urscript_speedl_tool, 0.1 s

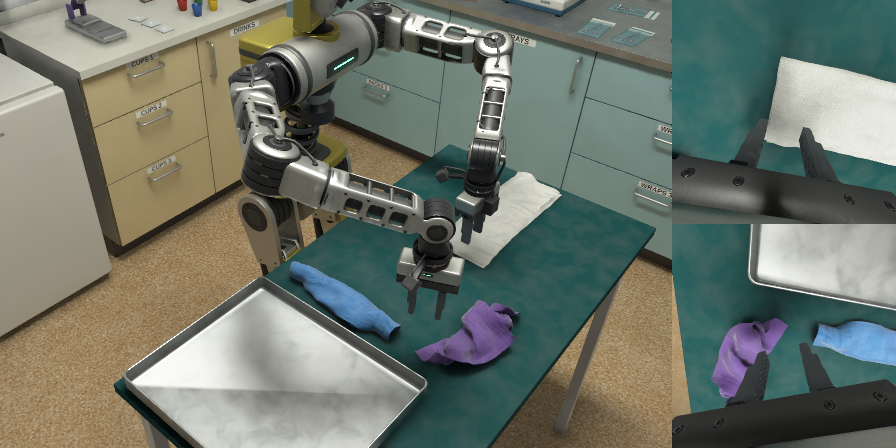R 173 883 874, 0 100 1, -95 0 30, 39. L 316 939 1172, 2 100 2, 64 -2 76, 41. Base. Camera 1003, 0 62 79, 100 -1 0

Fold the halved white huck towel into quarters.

speedl(in_tool([0.000, 0.000, 0.000, 0.00, 0.00, 0.00]), a=5) # right
rq_move(165) # right
speedl(in_tool([0.014, -0.009, 0.067, -0.16, -0.02, 0.05]), a=5) # left
rq_move(160) # left
set_base([0.000, 0.000, 0.00])
